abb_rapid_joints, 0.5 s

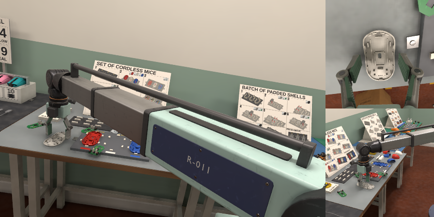R joints 44 86 197 193 0 -87 54, 664 -585 821, 0 0 -100, -99 13 0, 69. Torso joints 613. Camera 290 207 1275, -2 -94 -33, -99 -3 16
MoveAbsJ [43.6,86.3,197.4,193.4,0.1,-86.5,53.8], vmax, fine, tool0;
g_MoveTo 69.4;
Set_torso [613.2];

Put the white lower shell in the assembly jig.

MoveAbsJ [43.6,85.8,197.7,193.8,0.1,-86.0,53.8], vmax, fine, tool0;
g_MoveTo 46.4;
